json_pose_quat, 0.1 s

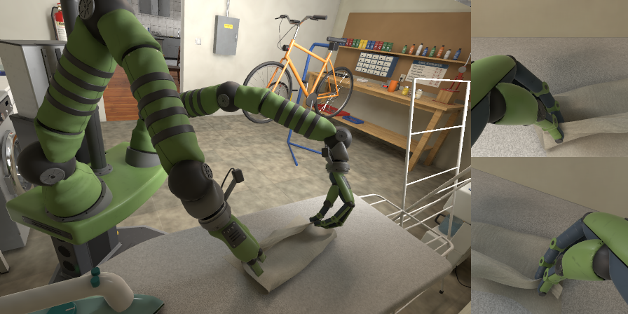R 619 -231 920, 13 48 -87, 82 -54 -18, 0, tips 13 34 146, 24 47 145, 6 50 144. L 782 -39 920, -38 -31 -87, -82 54 17, 2, tips 15 -29 147, 24 -45 144, 7 -47 145. Camera 647 -620 1371, -20 86 -46, 95 28 12
{"right": {"position": [0.619, -0.231, 0.920], "rotation": [0.192, -0.861, -0.438, -0.173], "gripper": 0.000, "thumb": [0.013, 0.034, 0.146], "index": [0.024, 0.047, 0.145], "middle": [0.006, 0.050, 0.144]}, "left": {"position": [0.782, -0.039, 0.920], "rotation": [0.252, 0.478, -0.840, 0.042], "gripper": 0.002, "thumb": [0.015, -0.029, 0.147], "index": [0.024, -0.045, 0.144], "middle": [0.007, -0.047, 0.145]}}

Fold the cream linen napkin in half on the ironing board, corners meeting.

{"right": {"position": [0.612, -0.227, 0.913], "rotation": [0.205, -0.862, -0.434, -0.163], "thumb": [0.015, 0.042, 0.145], "index": [0.022, 0.040, 0.142], "middle": [0.006, 0.047, 0.143]}, "left": {"position": [0.775, -0.035, 0.913], "rotation": [0.262, 0.477, -0.839, 0.024], "gripper": 0.000, "thumb": [0.015, -0.036, 0.146], "index": [0.022, -0.039, 0.142], "middle": [0.006, -0.044, 0.143]}}
